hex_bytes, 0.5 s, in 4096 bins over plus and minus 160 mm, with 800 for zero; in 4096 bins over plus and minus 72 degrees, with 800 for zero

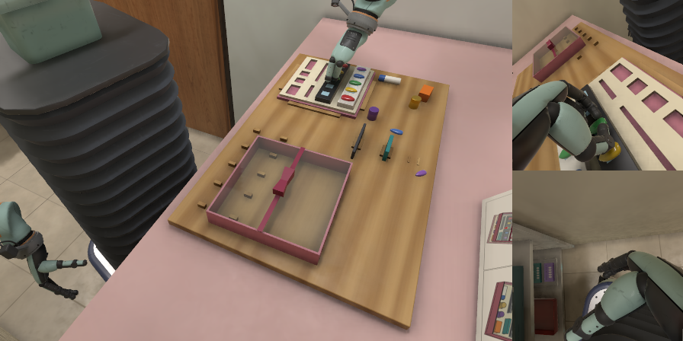R -427 704 312, 88 47 -3, -44 80 -41, 81, tips 13 -10 103, 18 89 104, 3 90 105. L 165 416 664, -14 98 16, 45 -8 89, 4, tips 15 -26 90, 16 -49 91, 6 -38 54. Base. Camera 1255, -2 74 67, 100 2 0

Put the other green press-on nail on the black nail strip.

8008008008008008000008008008008008008008008008007EA80182A7FA7F6815FFF7FC7F98027FB80E7F6800800800800800800
